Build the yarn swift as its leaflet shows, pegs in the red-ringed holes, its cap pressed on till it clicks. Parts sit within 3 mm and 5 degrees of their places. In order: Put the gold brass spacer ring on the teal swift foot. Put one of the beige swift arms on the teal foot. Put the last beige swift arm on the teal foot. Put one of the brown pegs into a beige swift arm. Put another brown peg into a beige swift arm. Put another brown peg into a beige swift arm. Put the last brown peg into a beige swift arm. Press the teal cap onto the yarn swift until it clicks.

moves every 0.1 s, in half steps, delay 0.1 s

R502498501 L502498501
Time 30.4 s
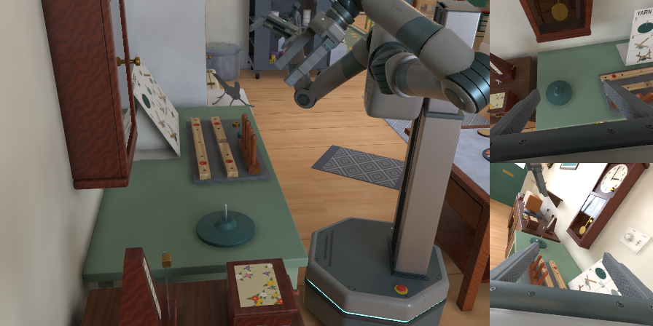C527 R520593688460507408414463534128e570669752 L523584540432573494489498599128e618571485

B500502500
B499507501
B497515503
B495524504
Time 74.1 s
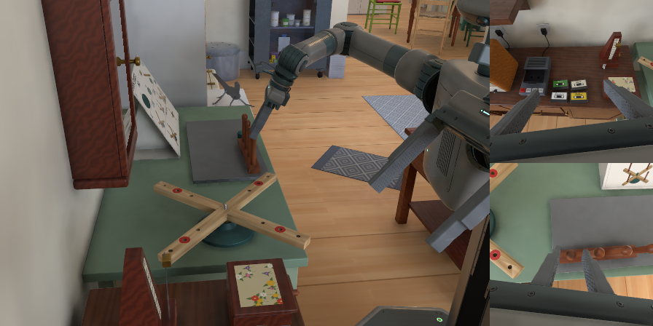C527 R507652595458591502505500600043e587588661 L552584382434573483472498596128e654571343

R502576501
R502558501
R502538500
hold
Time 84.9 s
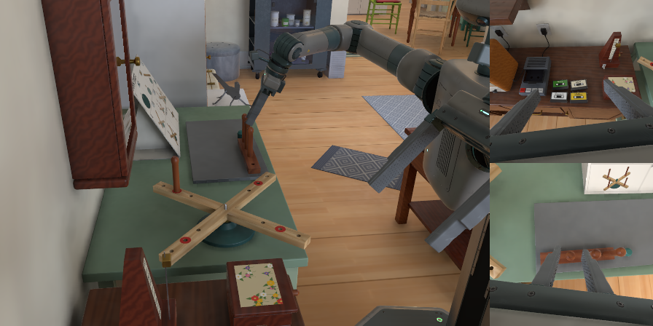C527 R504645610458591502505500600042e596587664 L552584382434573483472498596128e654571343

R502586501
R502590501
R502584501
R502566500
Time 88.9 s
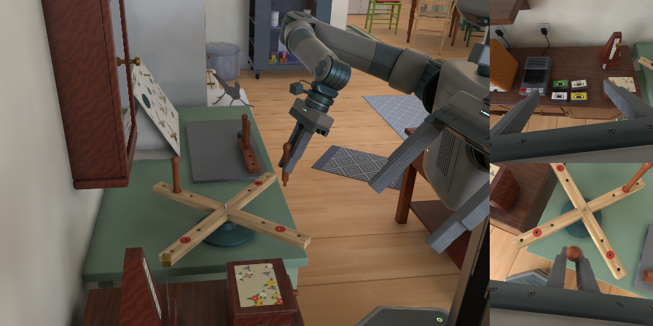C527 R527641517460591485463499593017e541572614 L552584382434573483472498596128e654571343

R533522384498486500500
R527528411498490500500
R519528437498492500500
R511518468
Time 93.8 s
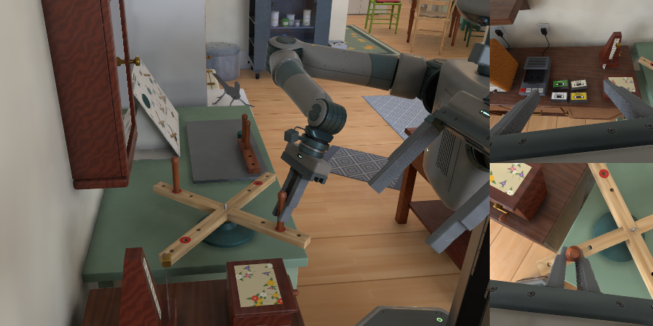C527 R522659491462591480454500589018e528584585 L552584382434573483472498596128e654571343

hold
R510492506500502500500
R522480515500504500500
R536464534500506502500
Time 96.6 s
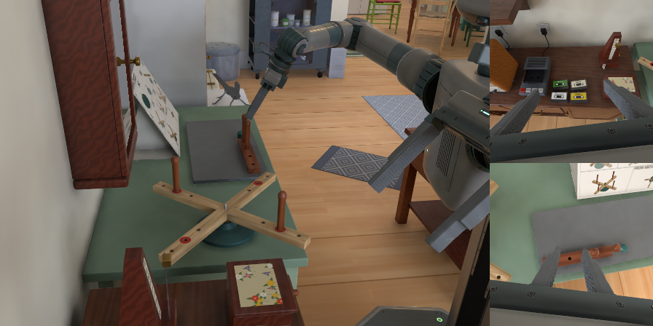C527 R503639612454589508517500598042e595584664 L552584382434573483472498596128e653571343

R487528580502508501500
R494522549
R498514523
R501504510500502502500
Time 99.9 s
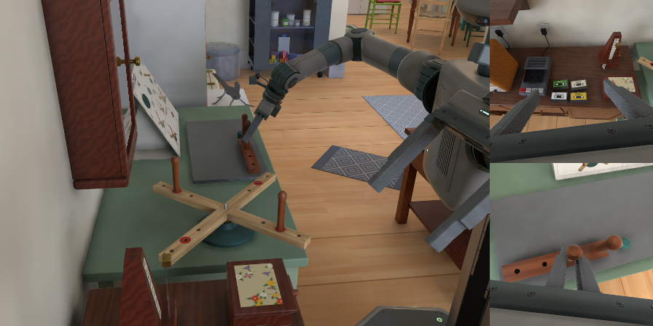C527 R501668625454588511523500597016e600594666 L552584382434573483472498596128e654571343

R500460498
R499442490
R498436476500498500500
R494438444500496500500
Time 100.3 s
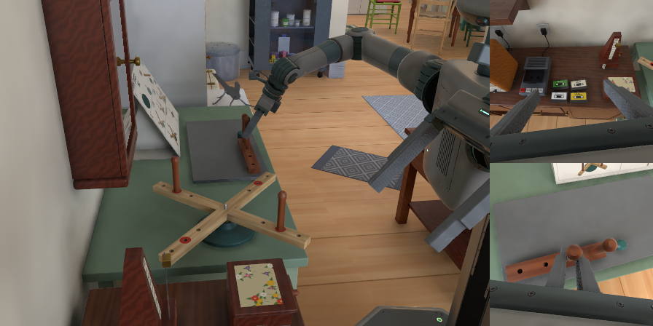C527 R501663625454588511523500597016e601593666 L552584382434573483472498596128e654571343

R488442410500494500500
R483452383500492500500
R481460369500490500500e407470458
R480468363500490500500e398468447
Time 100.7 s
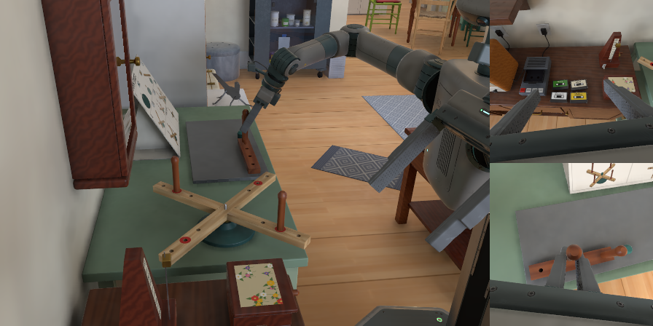C527 R499653612454588509520500598017e593589663 L552584382434573483472498596128e654571343

R481472360500490500500e396470442
R481478360500490500500e394472432
R481478358498488500500
R481480358498488500500
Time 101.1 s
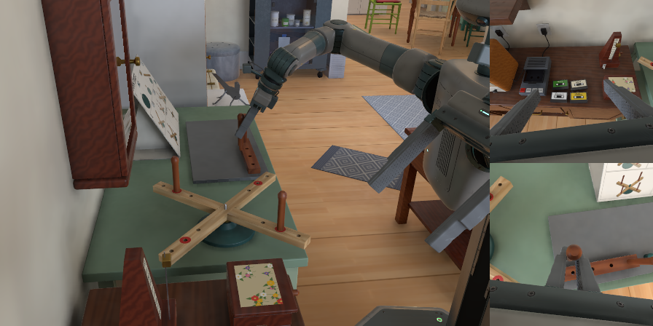C527 R495649589453588507514500599017e575584654 L551584382434573483472498596128e654571343

R481480358498488500500
R481482358500490500500e402478405
R479484361500490500500e406478396
R479482359500490500500e414474396
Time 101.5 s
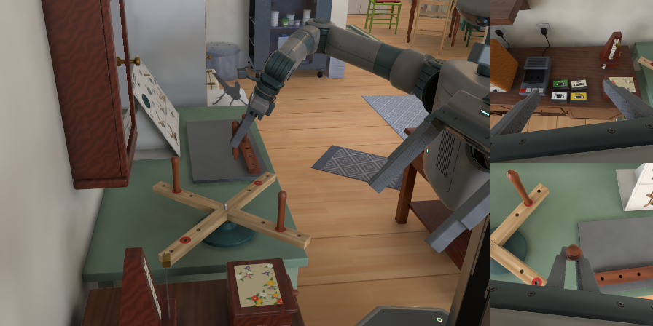C527 R492646565453588504508500600017e559581640 L552584382434573483472498596128e654571343

R481484360498490500500e421480392
R481482360499490502500
R481484360499490502500
R481486360500488502500
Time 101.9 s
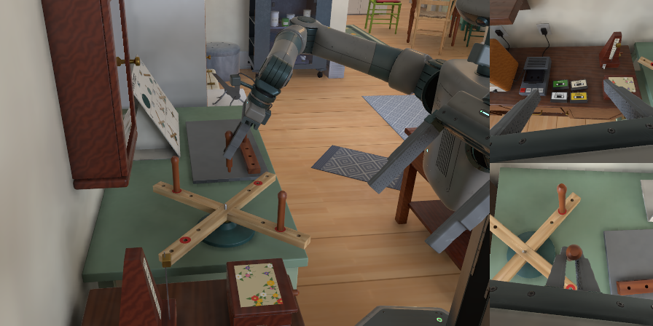C527 R488643542453588501502500600017e544577622 L551584382434573483472498596128e654571343

R479486361500490500500e444490378
R479488361498490500500e452488376
R481490360498490500500e458492375
R481496360498490500500
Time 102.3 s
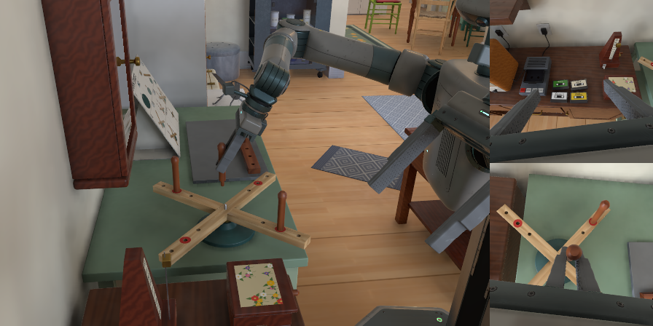C527 R484641518453588499496499600017e534575601 L551585382434573483472498596128e654571343

R481502360499490502500
R481512367499490502500
R483520376499492502500
R488526404498494500500
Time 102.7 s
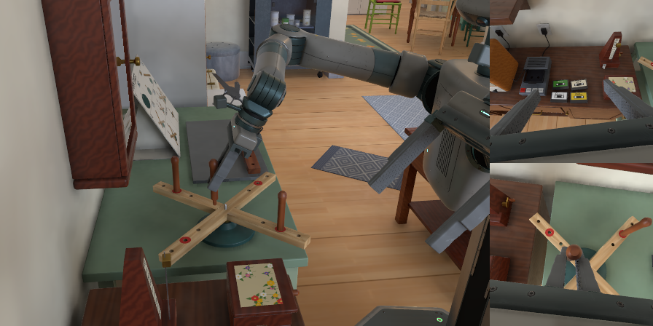C527 R480641494454588496491500600017e529576580 L552585382434573483472498596128e654570343

R491526432498496500500
R495518464
hold
hold
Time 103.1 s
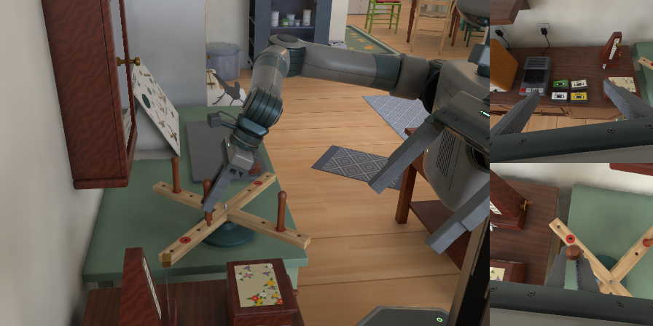C527 R478646480454588494488500599017e527580567 L552585382434573483472498596128e654570343

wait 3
R503498503
hold
R503498505
hold
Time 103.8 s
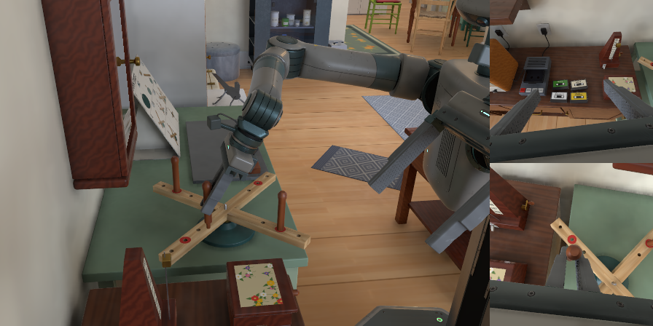C527 R478646480454588494488500599017e527580567 L552585382434573483472498596128e654570343

hold
hold
R484502500
R464508497
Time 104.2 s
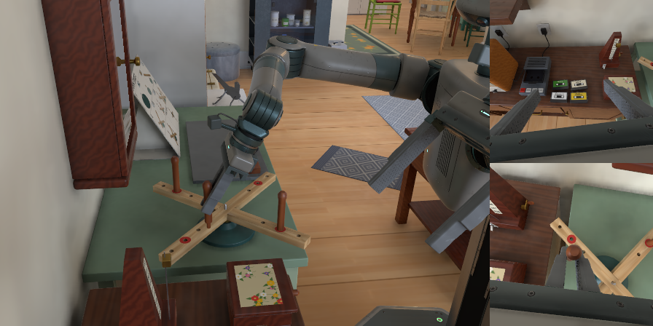C527 R478646480454588494488500599017e527580567 L552585382434573483472498596128e654570343

R445514495
R438518493500500502500
R443522494
R456526497
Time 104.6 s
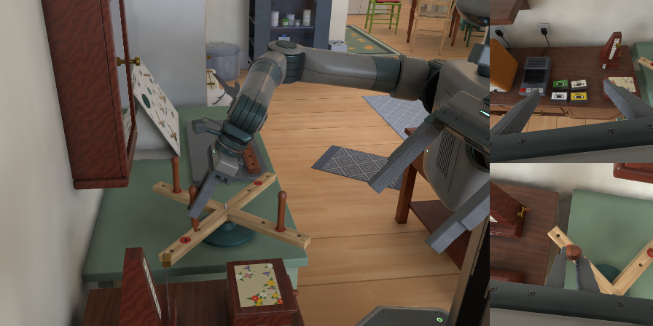C527 R469649479454589494488500599017e526582565 L551585382434573483472498596128e654570343

R475526498
R489524499
R498522499503500497500
R500520498507500496500
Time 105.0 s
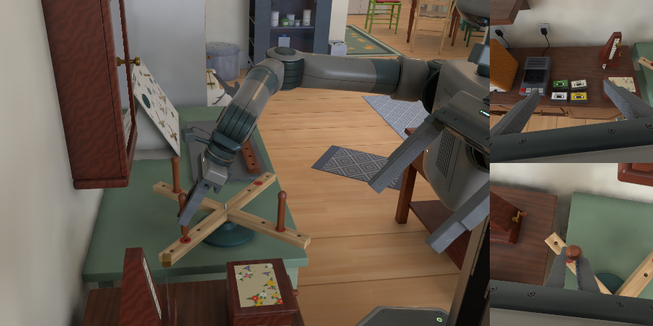C527 R464654478453588494488500599017e526586562 L552584382434573483472498596128e654570343

R500520498511500493500
R499522496513500493500
R500526498511500493500
R500530502
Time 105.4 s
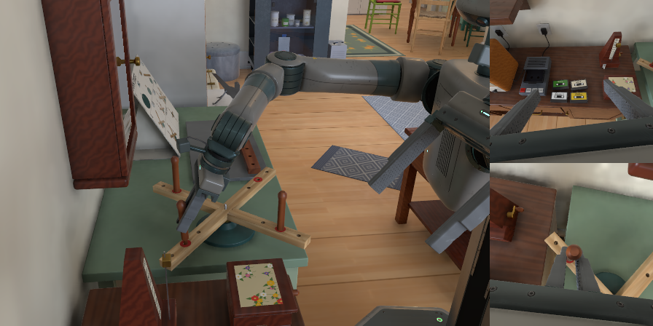C527 R464658478457590500488494599017e526588557 L552585382434573483472498596128e654570343

R503534503e501512487
R503534505e499516494
R503526503
R503512503
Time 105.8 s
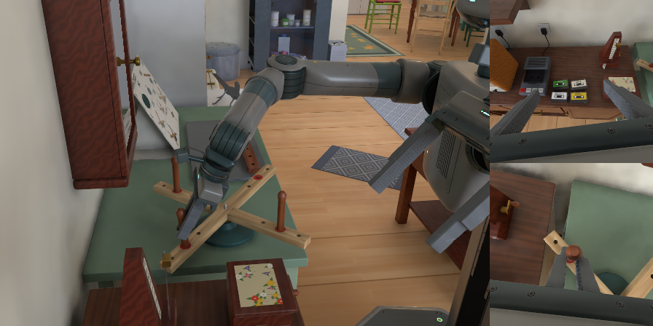C527 R464663478458591502488492599017e526590554 L552584382434573483472498596128e654571343

R502496501498500500500
R503484503495500503500
R503478503491500504500
R503474505489500507500
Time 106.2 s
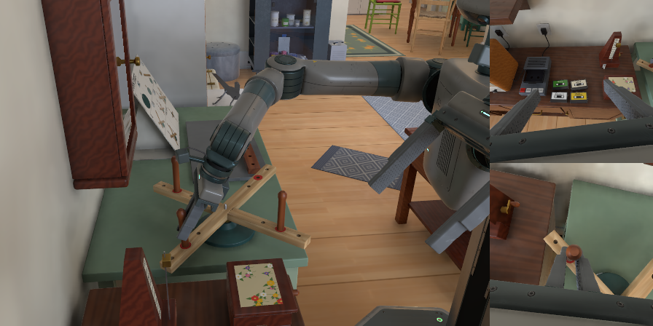C527 R464662478457590501488494599017e526590555 L551585382434573483472498596128e654570343

R505476505489500507500
R505478505491500506500
hold
R503492503496500501500
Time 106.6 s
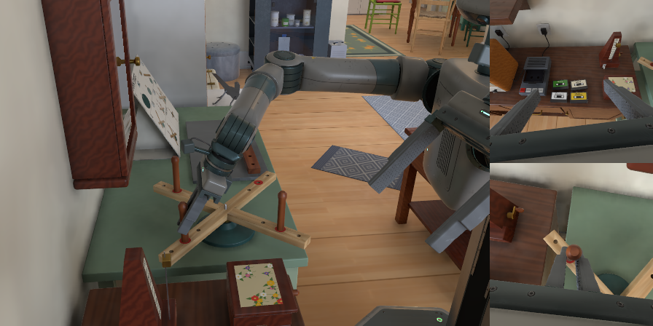C527 R464659478453588495488499599017e526588560 L552584382434573483472498596128e654570343

hold
R502496501
hold
hold
R502498501500500500525
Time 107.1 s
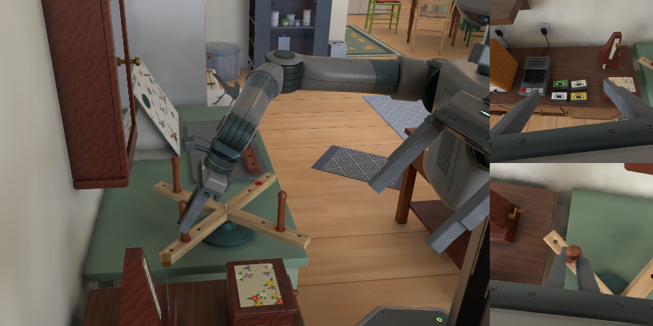C527 R464658478453588494488500599017e526588562 L552584382434573483472498596128e654570343

hold
hold
hold
R512492505
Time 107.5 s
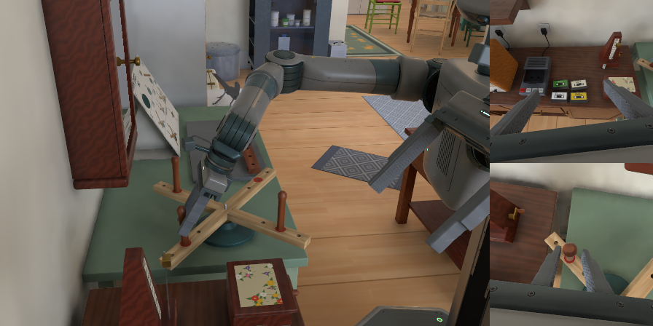C527 R464658478453588494488500599042e526588562 L552584382434573483472498596128e654570343

R529480509500502500500
R550466525
R570454546500506500500
R577452575500506498500
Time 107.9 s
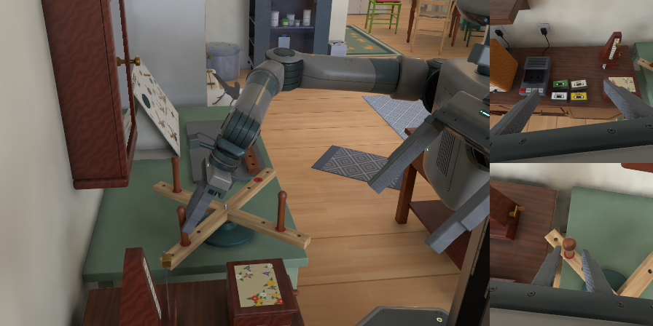C527 R468656480453588495488500599042e526586564 L551585382434573483472498596128e654570343

R573456601500508498500
R563462620501508496500e519462609
R554470631501508496500
R545474635501510496500
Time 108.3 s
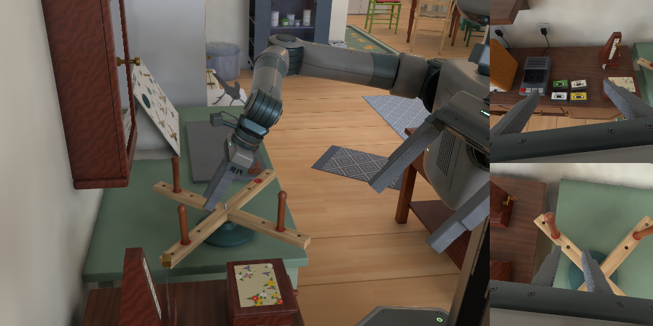C527 R480649494453588496492500600042e528580580 L552584382434573483472498596128e654570343

R539480639501510496500
R532482641501510496500
R528484643501508496500e549492622
R524486643501508496500e554494616
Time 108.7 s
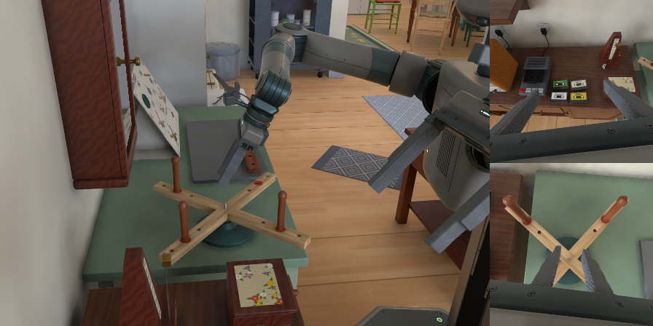C527 R486645516455589498497500600042e534577600 L552584382434573483472498596128e654571343

R524486643501508496500e562492616
R521488641501510496500e565500611
R517486642501510496500e573498609
R516488643501510496500
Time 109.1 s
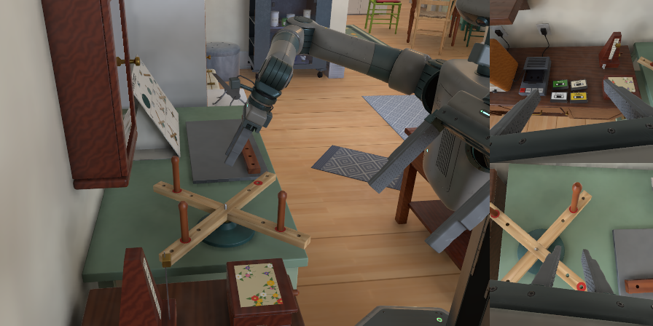C527 R490643540456590501502500600042e544576621 L552584382434573483472498596128e654571343

R516488643501510496500
R516488643501510496500
R516486643500510498500e589510589
R516488643500508498500e591510582
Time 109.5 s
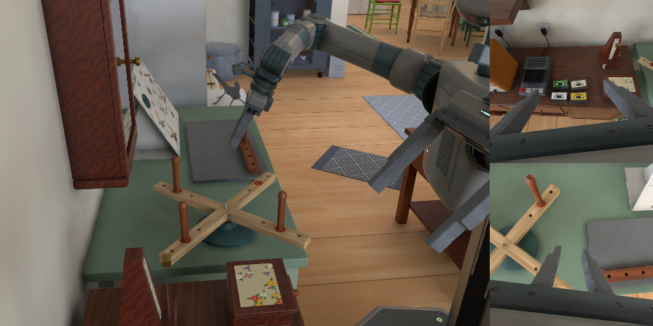C527 R493641567459591503508500600042e561578642 L552584382434573483472498596128e654571343

R516488643500508498500e591510574
R516490643501508496500e589516568
R515492641501510496500e585516559
R513492641501510498500e586516555
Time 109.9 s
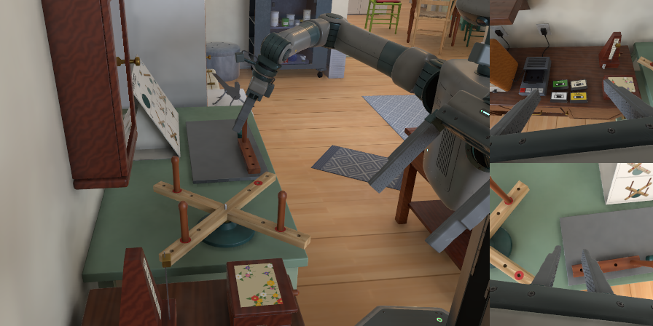C527 R495639587460592504512500599042e573579652 L552584382434573483472498596128e654571343

R515496641500510498500e585518549
R516498643500508498500e584522545
R517504640500508498500e578522538
R515512639502508500500e574520533
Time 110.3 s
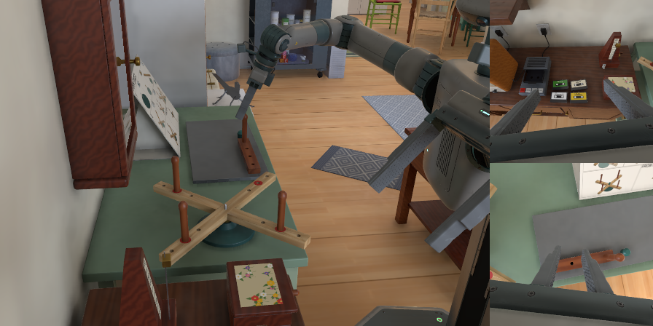C527 R497639614462592506518501598042e591583662 L552584382434573483472498596128e654571343

R515520630502508500500
R512526611
R511528584500504500500
R507522554
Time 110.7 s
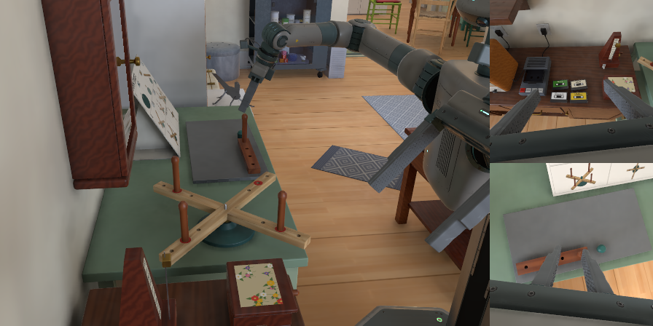C527 R499642633463593508521500598042e600586666 L552584382434573483472498596128e654571343

hold
R502502510
hold
hold
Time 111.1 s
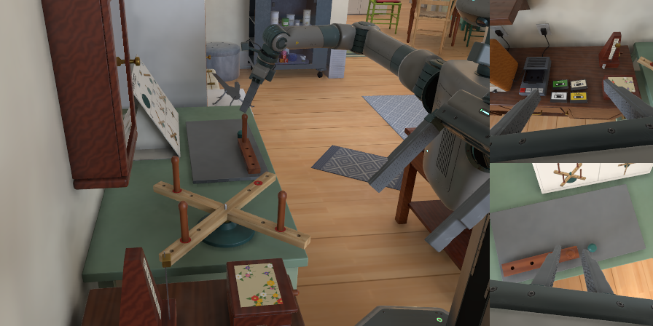C527 R500645640463593508522500597042e603588667 L552584382434573483472498596128e654571343

hold
hold
R501498496
hold
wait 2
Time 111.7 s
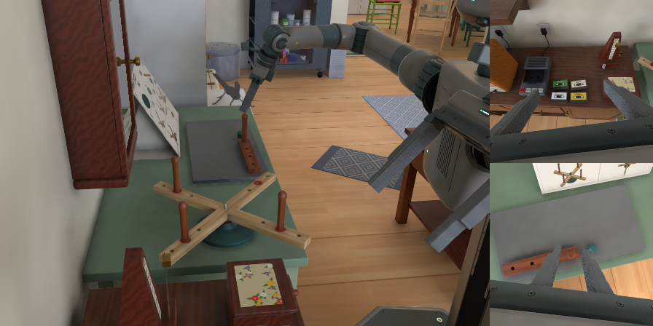C527 R500645640463593508522500597042e603588667 L552584382434573483472498596128e654571343

hold
R502518500
R502540500
R502570500
R502586500
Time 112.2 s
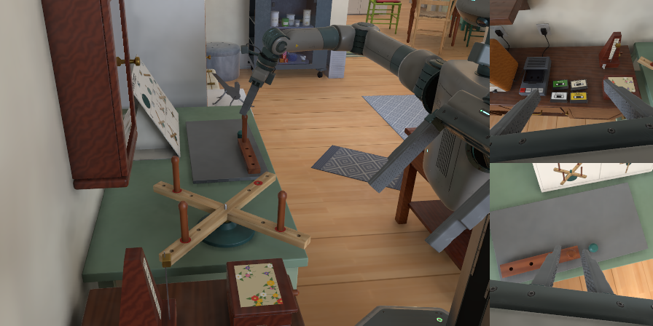C527 R500650640463593508522500597042e603589667 L552584382434573483472498596128e654571343

R502592500500500500500
R502584500
R502566500
R502548500
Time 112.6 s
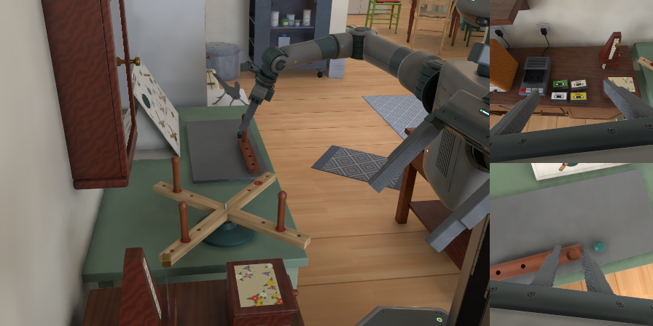C527 R500664640463593508523500597042e602593667 L552584382434573483472498596128e654571343

R502526501
R502512500
hold
R502498500
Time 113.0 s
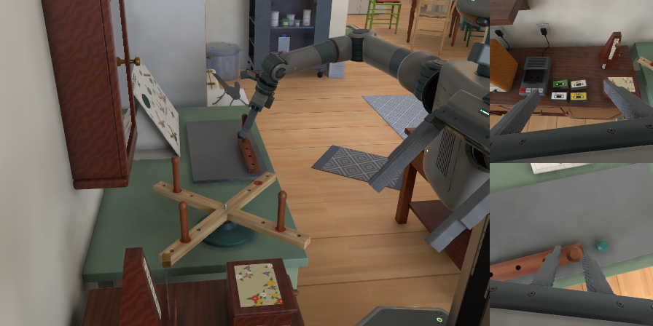C527 R500669640463593508522500597042e602594667 L552584382434573483472498596128e654571343

hold
R502496500500500500460
R502498500500500500460
R502498500500500500460
R502498500500500500483
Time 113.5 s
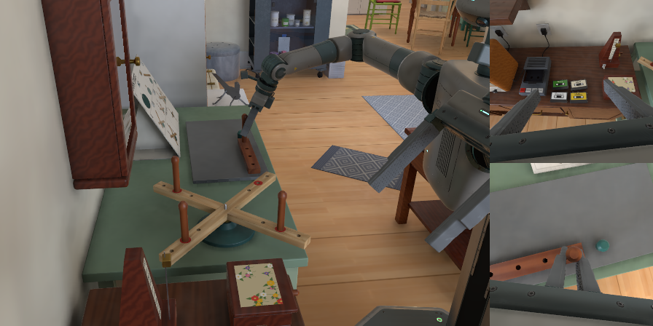C527 R500668640463593508522500597016e602594667 L552584382434573483472498596128e654571343

hold
hold
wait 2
R502480500e498490499
R501460498e498484499
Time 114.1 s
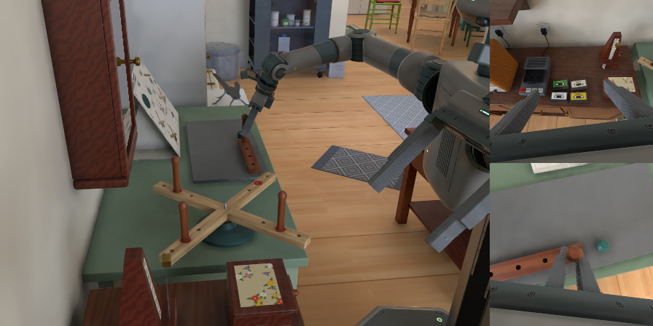C527 R500668640463593508522500597016e602594667 L552584382434573483472498596128e654571343

R504440491
R507432478
R513430447
R518434417
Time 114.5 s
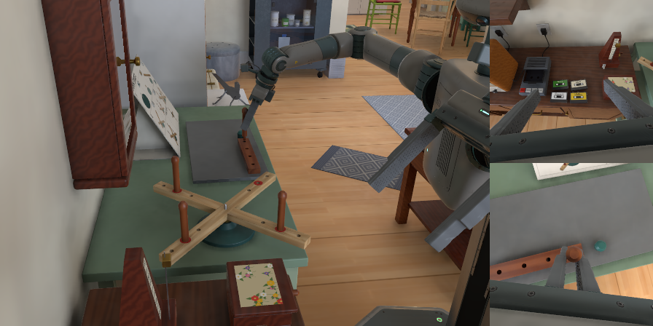C527 R500661638463593508522500597016e602592667 L552584382434573483472498596128e654571343

R523446389
R526454376e452474481
R529464369e443474477
R532470366e435470471
